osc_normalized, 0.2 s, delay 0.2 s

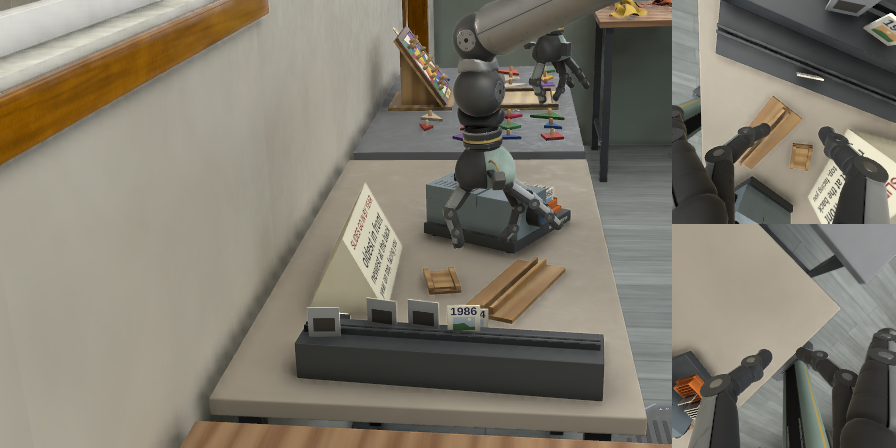R 350 -411 192, 0 0 -100, -72 -70 0, 27, tips 0 -23 145, 23 99 132, 0 21 147, -23 103 129. L 468 462 162, -7 -2 -100, 98 20 -7, 56, tips 0 50 145, 23 -103 128, 0 -23 146, -23 -103 128. Base. Camera 428 1895 702, 19 -92 -34, -98 -18 -6

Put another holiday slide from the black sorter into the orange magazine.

[0.000, 0.000, 0.000, 0.000, 0.000, 0.000, 0.57, 0.000, 0.000, 0.000, 0.000, 0.000, 0.000, 0.000, 0.000, 0.000, 0.000, 0.000, 0.000, 0.015, 0.091, -0.179, 0.002, 0.005, -0.039, 0.11, 0.000, 0.000, 0.000, 0.000, 0.000, 0.000, 0.000, 0.000, 0.000, 0.000, 0.000, 0.000, 0.000, 0.000, 0.000]
